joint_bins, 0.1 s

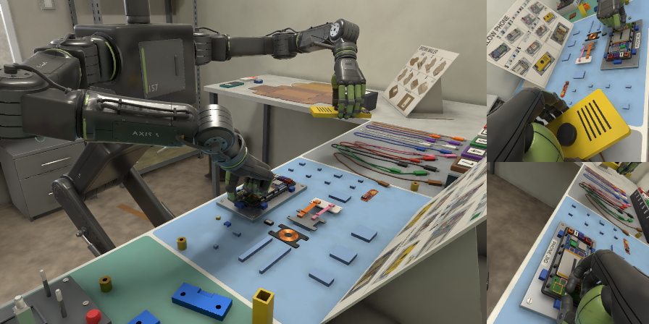R joints 86 53 -98 99 114 -52 -37, 453 -155 21, -12 3 -99, 27 96 0, 0, tips 18 37 106, 19 56 108, 7 45 63, -10 43 56, -22 42 51. L joints 89 56 -78 89 106 -68 -26, 525 229 145, -2 -1 -100, -53 85 0, 67, tips 15 -7 124, 21 -90 125, 4 -90 125, -13 -90 121, -27 -85 109. Torso joints 326. Base. Camera 784 -699 388, -48 78 -40, 85 52 1

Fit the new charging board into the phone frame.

132 128 125 129 130 128 129 1 128 128 128 128 128 128 128 128 128 128 128 128 128 128 128 128 128 128 128 128 128 128 139 128 128 128 128 128 128 128 128 128 128 128 128 128 128 128 128 128 128 128
